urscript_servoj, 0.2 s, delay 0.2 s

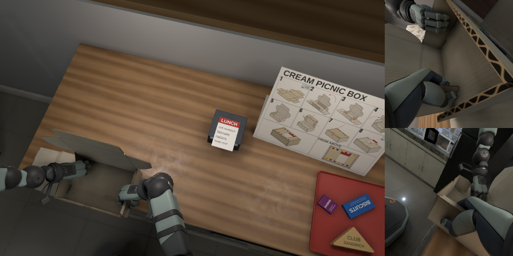R joints 94 25 68 70 49 -51 -117, 475 -73 897, -35 5 -94, -4 100 7, 3, tips 15 35 101, 18 51 104, 4 51 104, -10 51 101. L joints 122 15 11 104 -13 10 -79, 542 134 876, 29 14 -95, -47 88 -1, 0, tips 12 -32 104, 17 -40 104, 3 -41 103, -10 -41 101. Torso joints 734. Base. Camera 406 -318 1952, 35 11 -93, 30 -95 0
servoj([1.6429, 0.4351, 1.1945, 1.2277, 0.8536, -0.8869, -2.0414]) # right
rq_move(245) # right
set_thumb([0.015, 0.035, 0.101]) # right
set_index([0.018, 0.051, 0.104]) # right
set_middle([0.004, 0.051, 0.104]) # right
set_ring([-0.010, 0.051, 0.101]) # right
servoj([2.1310, 0.2695, 0.1996, 1.8220, -0.2344, 0.1693, -1.3738]) # left
rq_move(255) # left
set_thumb([0.012, -0.032, 0.104]) # left
set_index([0.017, -0.040, 0.104]) # left
set_middle([0.003, -0.041, 0.103]) # left
set_ring([-0.010, -0.041, 0.101]) # left
set_torso([0.734])
set_base([0.000, 0.000, 0.0000])

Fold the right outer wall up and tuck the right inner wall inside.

servoj([1.6367, 0.4148, 1.1876, 1.2008, 0.8440, -0.8975, -2.0433]) # right
rq_move(255) # right
set_thumb([0.017, 0.059, 0.087]) # right
set_index([0.016, 0.037, 0.098]) # right
set_middle([0.004, 0.045, 0.101]) # right
set_ring([-0.010, 0.049, 0.101]) # right
servoj([2.0828, 0.2687, 0.1946, 1.7874, -0.2383, 0.1587, -1.3828]) # left
set_thumb([0.018, -0.071, 0.077]) # left
set_index([0.016, -0.019, 0.091]) # left
set_middle([0.004, -0.033, 0.098]) # left
set_ring([-0.009, -0.038, 0.100]) # left
set_torso([0.733])
